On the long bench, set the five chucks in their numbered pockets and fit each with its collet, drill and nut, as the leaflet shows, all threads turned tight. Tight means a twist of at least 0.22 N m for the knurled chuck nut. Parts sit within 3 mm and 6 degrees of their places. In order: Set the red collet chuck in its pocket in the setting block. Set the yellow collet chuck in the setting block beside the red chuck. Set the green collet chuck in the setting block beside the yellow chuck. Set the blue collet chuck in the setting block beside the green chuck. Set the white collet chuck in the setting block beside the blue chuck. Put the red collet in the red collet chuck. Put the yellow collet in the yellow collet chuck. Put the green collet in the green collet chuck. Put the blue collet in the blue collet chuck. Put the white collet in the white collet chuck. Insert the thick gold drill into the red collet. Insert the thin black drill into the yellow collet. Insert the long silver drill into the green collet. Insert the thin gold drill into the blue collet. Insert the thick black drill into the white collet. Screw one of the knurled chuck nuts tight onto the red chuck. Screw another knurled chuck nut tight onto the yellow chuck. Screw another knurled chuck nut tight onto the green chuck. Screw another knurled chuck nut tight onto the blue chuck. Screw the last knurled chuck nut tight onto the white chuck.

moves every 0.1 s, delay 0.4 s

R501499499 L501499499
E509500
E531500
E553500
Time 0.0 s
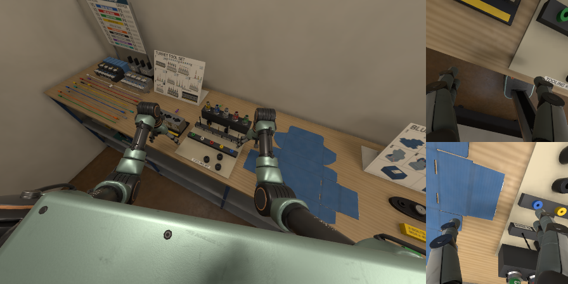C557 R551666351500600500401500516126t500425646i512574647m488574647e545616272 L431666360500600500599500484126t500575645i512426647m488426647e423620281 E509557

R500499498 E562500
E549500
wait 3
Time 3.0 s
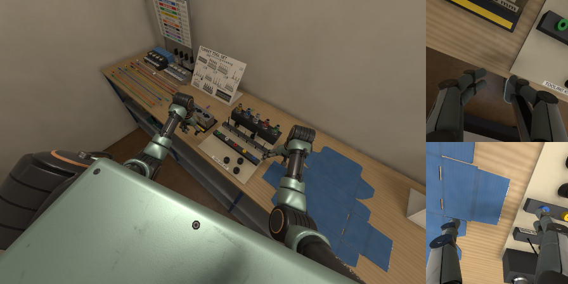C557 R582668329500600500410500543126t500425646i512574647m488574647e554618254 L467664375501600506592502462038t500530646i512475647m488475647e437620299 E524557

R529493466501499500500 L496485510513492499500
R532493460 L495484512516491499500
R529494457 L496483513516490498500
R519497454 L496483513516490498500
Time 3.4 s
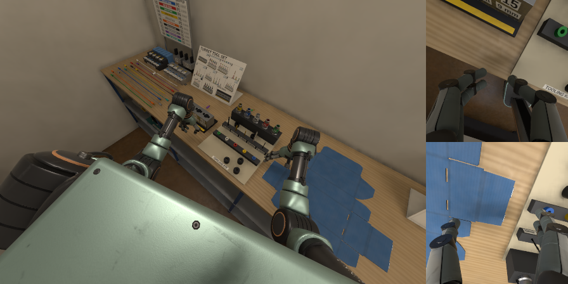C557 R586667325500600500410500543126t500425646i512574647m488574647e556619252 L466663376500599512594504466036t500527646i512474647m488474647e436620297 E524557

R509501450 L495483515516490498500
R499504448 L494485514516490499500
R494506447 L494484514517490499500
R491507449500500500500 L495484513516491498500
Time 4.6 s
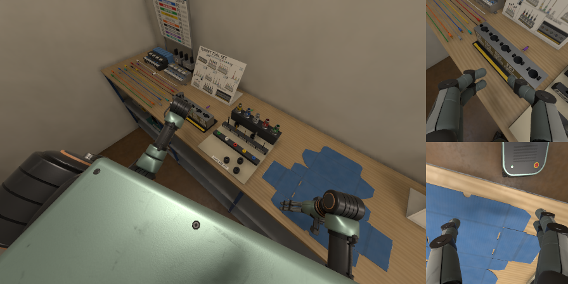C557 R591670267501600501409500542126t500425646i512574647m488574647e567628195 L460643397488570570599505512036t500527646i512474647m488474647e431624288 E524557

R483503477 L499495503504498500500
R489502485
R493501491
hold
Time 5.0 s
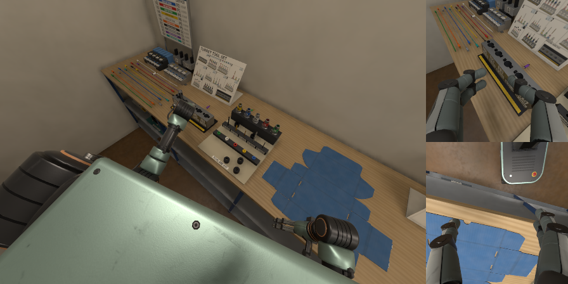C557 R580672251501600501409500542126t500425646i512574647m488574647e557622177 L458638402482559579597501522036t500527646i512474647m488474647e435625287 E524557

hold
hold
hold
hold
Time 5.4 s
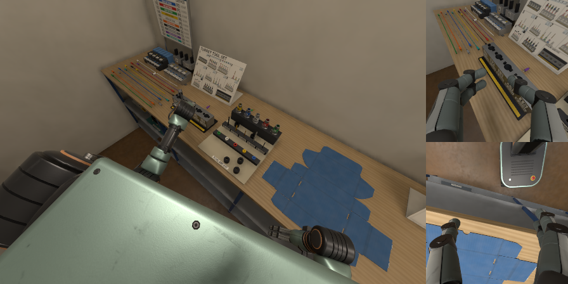C557 R575673246500600501409500542126t500425646i512574647m488574647e551618170 L458638403481557580597501523036t500527646i512474647m488474647e436625287 E524557

R500499498 L499498497
hold
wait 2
B500500498
B500500490
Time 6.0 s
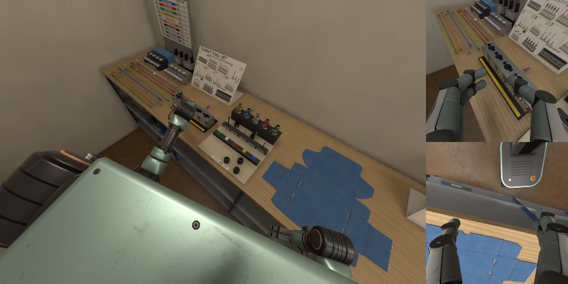C557 R575673246500600501409500542126t500425646i512574647m488574647e551618170 L458638402481557580597501523036t500527646i512474647m488474647e436625287 E524557

B501501478
B502501465
B502502453
B502502441
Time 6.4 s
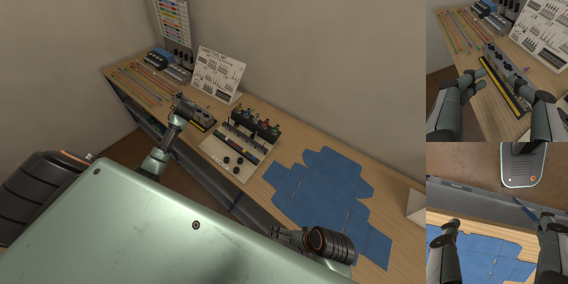C557 R575673246500600501409500542126t500425646i512574647m488574647e551618170 L458638402481557580597501523036t500527646i512474647m488474647e435625287 E524557

B502502433
B503502428
B503502422
B503503421
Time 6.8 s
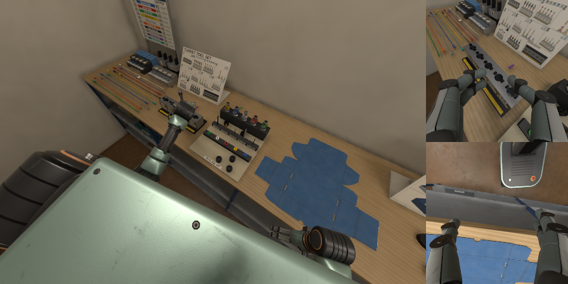C557 R575673246500600501409500542126t500425646i512574647m488574647e552618171 L458638402481557580597501523036t500527646i512474647m488474647e434625285 E524557

B503503423
B503502424
B503502432
B502502440
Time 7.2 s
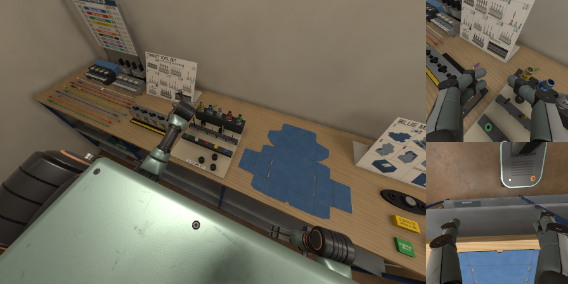C557 R575673246500600501409500542126t500425646i512574647m488574647e552618171 L458637402480557580597501523036t500527646i512474647m488474647e434625285 E524557

B502502449
B502501461
B501501473
B500500487
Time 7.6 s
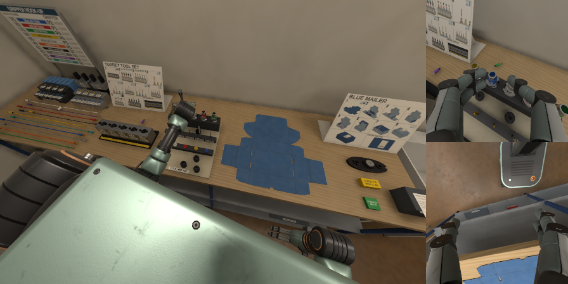C557 R575673245500600501409500542126t500425646i512574647m488574647e552618170 L458638402480557580597501523036t500527646i512474647m488474647e434625285 E524557

hold
hold
hold
hold
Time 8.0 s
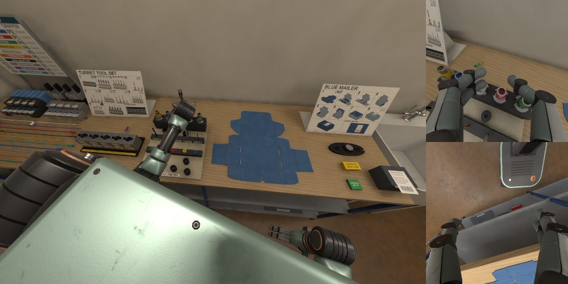C557 R575673245500600501409500542126t500425646i512574647m488574647e551618169 L458638402480557580597501523036t500527646i512474647m488474647e435625286 E524557

hold
R500503499e500503500 L500502499e500503500
R500510499e500510500 L500509499e500511500
R500517499e500518500 L500517498e500518500
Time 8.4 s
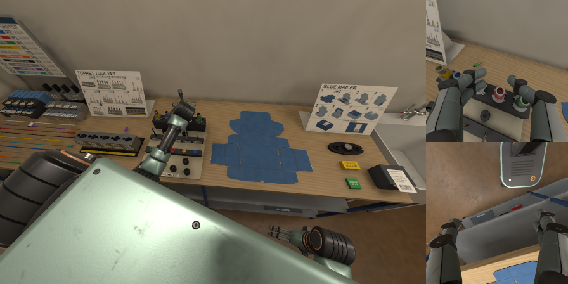C557 R575673246500600501409500542126t500425646i512574647m488574647e551618170 L458638402480557580597501523036t500527646i512474647m488474647e435625287 E524557

R499519499e500521500 L499519498e500521500
R499515499e500517500 L499515499e500517500
R500507499e500509499 L500507499e500509501
hold
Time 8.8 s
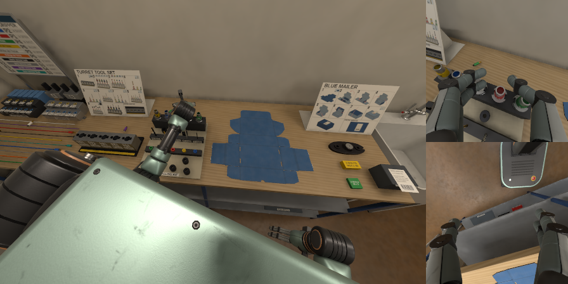C557 R575673246500600501409500542126t500425646i512574647m488574647e551617170 L458638402481557580597501523036t500527646i512474647m488474647e436624287 E524557

L500498499
hold
hold
R499500499 L502504500
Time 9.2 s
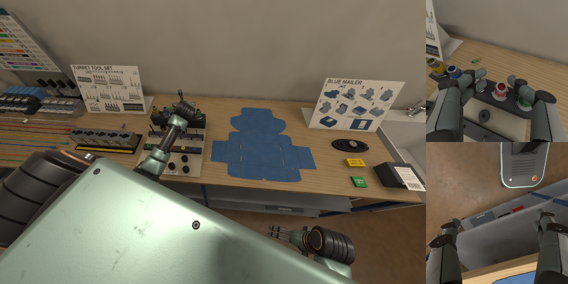C557 R575673246500600501409500542126t500425646i512574647m488574647e551618169 L458637402481557580597501523036t500527646i512474647m488474647e435625287 E524557

L505509501500501500500
L507517501
L507521501500501499500
L504522500
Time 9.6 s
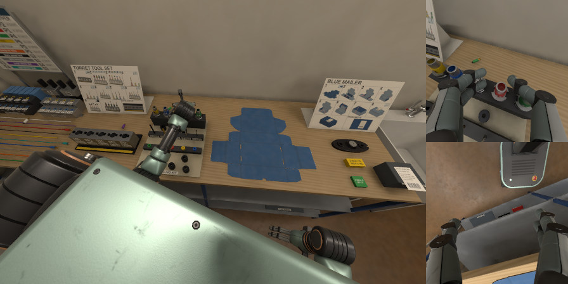C557 R575673246500600501409500542126t500425646i512574647m488574647e551618170 L458638402481557580597501523036t500527646i512474647m488474647e435625287 E524557

L501518499
L499511498
L499507498
hold
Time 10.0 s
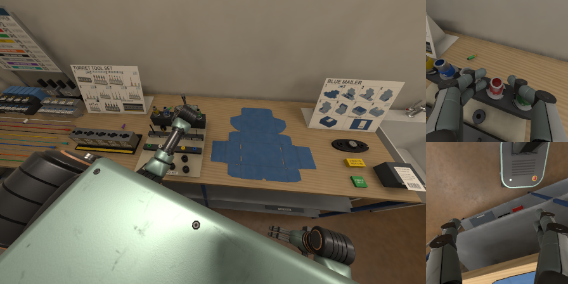C557 R575673246500600501409500542126t500425646i512574647m488574647e550618170 L461645403482557580598500522036t500527646i512474647m488474647e438626286 E524557

L500500499
hold
hold
hold
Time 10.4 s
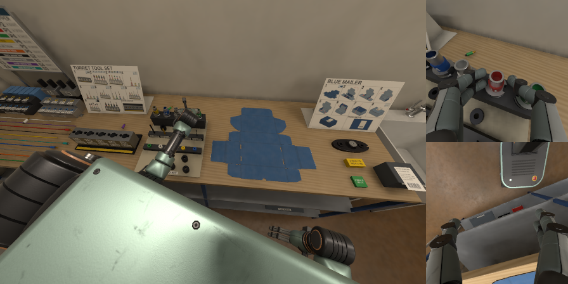C557 R575673245500600501409500542126t500425646i512574647m488574647e551618169 L461650403482557580598500522036t500527646i512474647m488474647e439627284 E524557

Lt500501500
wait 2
Lt500494500i500506500m500506500
hold
Lt500494500
Lt500494500i500506500
Lt500494500i500506500m500501500
Lt500494500i500506500
Lt500496498i500503498m500505498
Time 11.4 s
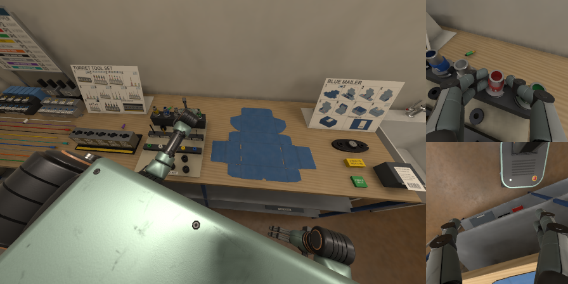C557 R575673246500600501409500542126t500425646i512574647m488574647e550618170 L461650403482557580598500522028t500523646i512478647m488478647e439627284 E524557

Lt500490496i500508497m500510497
Lt500484492i500513494m500515495
Lt500483492i500514494
L500495499i500514495m500515495
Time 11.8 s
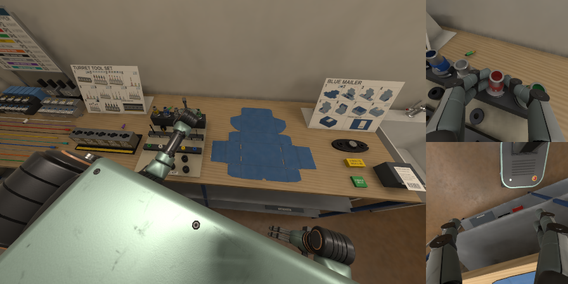C557 R575673246500600501409500542126t500425646i512574647m488574647e551618170 L461650403482557580598500522021t500518646i512482648m488478647e439627284 E524557

L500488498
L500476499
L500464499
L500458499
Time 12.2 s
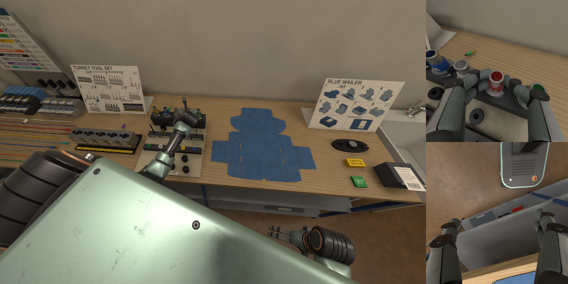C557 R575673245500600501409500542126t500425646i512574647m488574647e551618169 L461650403482558580598500522018t500517645i512483646m488479646e439627284 E524557

L500457499
L496466502501502501500
L490474507502506503500
L480483513502510505500
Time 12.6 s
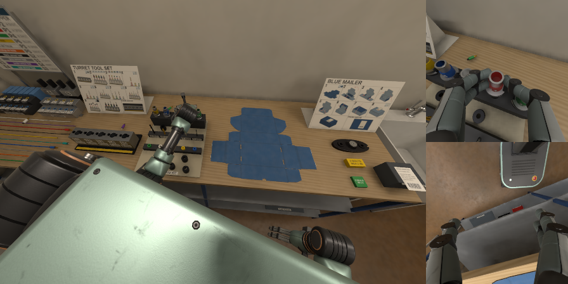C557 R575673245500600501409500542126t500425646i512574647m488574647e551618169 L461640403482558580598500522018t500517645i512483646m488479646e438626286 E524557

L472487518502513506500
L463489521502515506500
L457491521500516506500
L453493518498514504500
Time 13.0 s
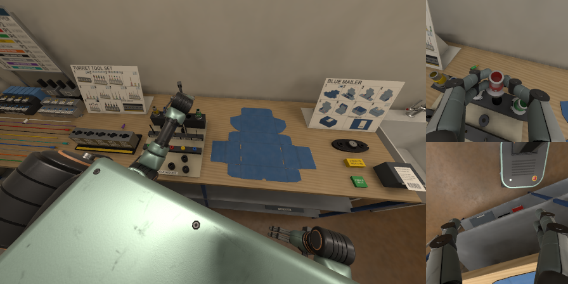C557 R575673245500600501409500542126t500425646i512574647m488574647e550618169 L458628405485556581599502517018t500517645i512483646m488480646e434624291 E524557

L451495516497511502500
L451494514497507499500
L454493513498503496500
L459493512499500494500
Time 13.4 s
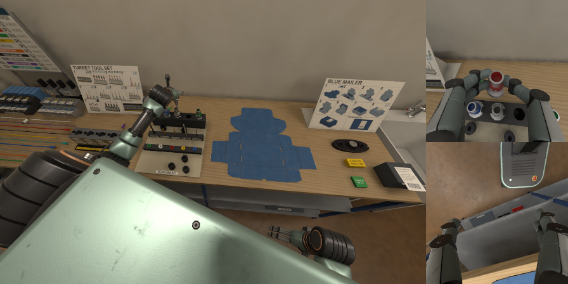C557 R575673245500600501409500542126t500425646i512574647m488574647e551618169 L443625415498555584599511495018t500517645i512483646m488480646e411613296 E524557

L467494510500499494500
L477494507500498495500
L485495504500498496500
L492495501
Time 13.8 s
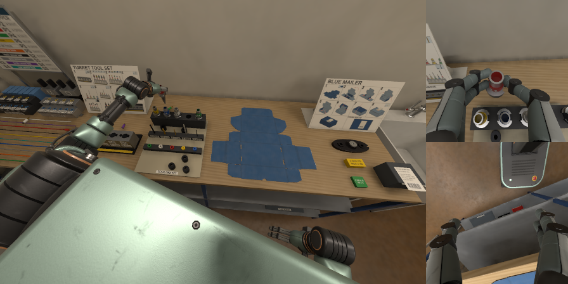C557 R575673245500600501409500542126t500425646i512574647m488574647e551618169 L423624422507558581599507486018t500517645i512483646m488480646e393596299 E524557

hold
hold
hold
hold
